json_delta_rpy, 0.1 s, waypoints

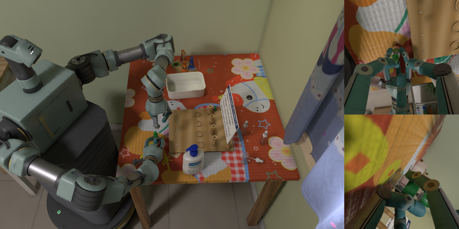R 386 213 22, -36 84 -40, -14 38 92, 28, tips 0 29 103, 17 7 152, -17 5 151. L 394 239 149, 2 0 -100, 66 75 1, 26, tips 0 21 147, 18 -10 147, -18 -10 147. Base. Camera 828 -375 1102, -32 55 -77, 88 48 -3

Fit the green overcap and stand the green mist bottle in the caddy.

{"right": {"position": {"x": 0.3, "y": 0.4, "z": -0.9}, "rotation": {"roll": -0.1, "pitch": 0.1, "yaw": 0.1}, "grip": 0.09, "thumb": {"thumb_x": 0.0, "thumb_y": -0.5, "thumb_z": -1.6}, "index": {"index_x": -16.8, "index_y": -5.2, "index_z": -7.0}, "middle": {"middle_x": 16.3, "middle_y": -3.1, "middle_z": -5.8}}, "left": {"position": {"x": 51.8, "y": 110.3, "z": 4.1}, "rotation": {"roll": -0.6, "pitch": -2.8, "yaw": 4.8}, "grip": 0.19, "thumb": {"thumb_x": 0.0, "thumb_y": -0.6, "thumb_z": -0.1}, "index": {"index_x": -0.1, "index_y": -0.1, "index_z": -0.4}, "middle": {"middle_x": 0.1, "middle_y": -0.1, "middle_z": -0.1}}, "base": {"forward": -0.1, "left": 0.0, "turn_left": 0.0}}
